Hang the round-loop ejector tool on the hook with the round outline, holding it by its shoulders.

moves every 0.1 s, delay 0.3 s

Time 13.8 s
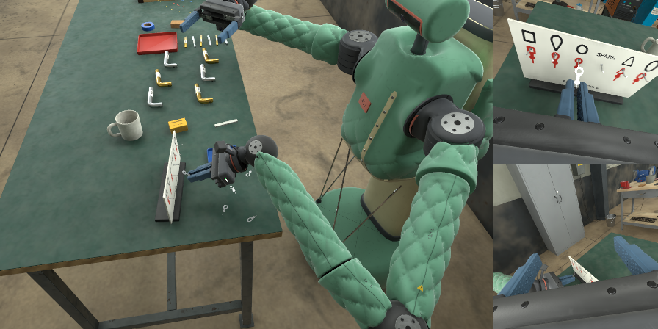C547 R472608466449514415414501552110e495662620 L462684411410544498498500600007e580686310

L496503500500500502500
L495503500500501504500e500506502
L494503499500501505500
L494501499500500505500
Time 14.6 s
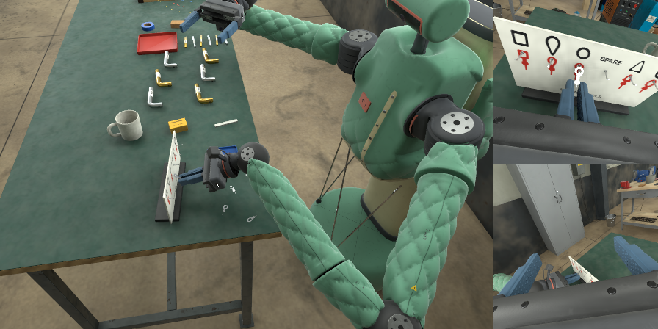C547 R472608466449514415414501552110e495662621 L455688411407538498498500600007e579689311

L501498499500500500527
hold
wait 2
L506499500
L514498500
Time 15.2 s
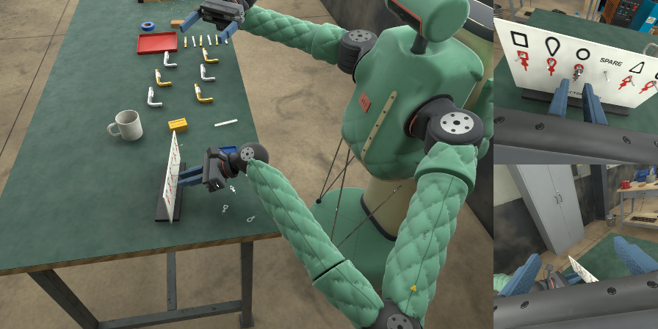C547 R472608466449514415414501552110e495662621 L455687411407538498498500600032e578690312

L526495500
L537490500e516497491
L543484500e518491489
L543478501e516488490
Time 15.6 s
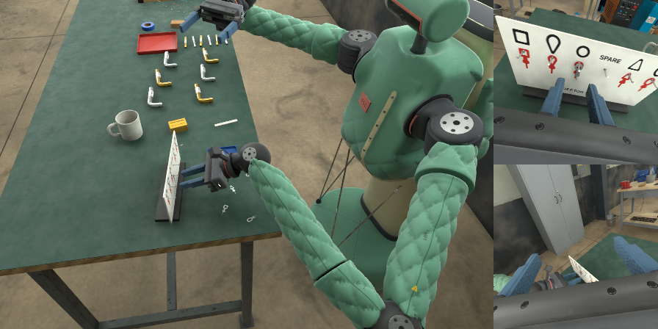C547 R472608466449514415414501552110e495662620 L456688411407538498498500600034e580690311

L536478500e513488492
L526480500e509490494
L517486500e506494495
hold
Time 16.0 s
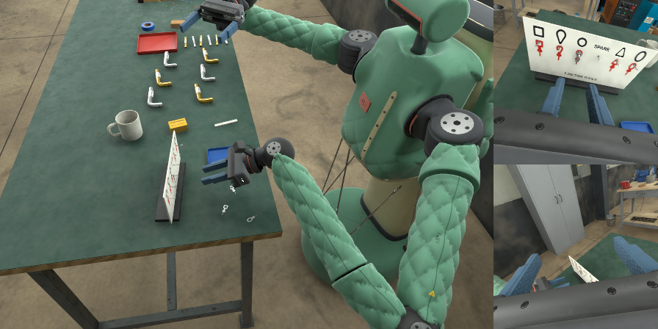C547 R472608466449514415414501552110e495662621 L474682411407537498498500600034e587686306

hold
L501498500
hold
hold
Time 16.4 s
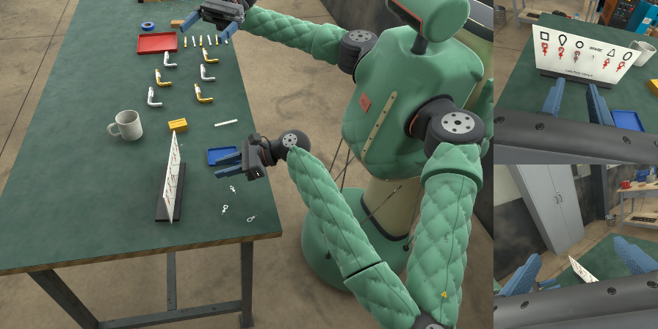C547 R472608466449514415414501552110e495662620 L481676411407538498498500600034e590683304

hold
hold
hold
hold
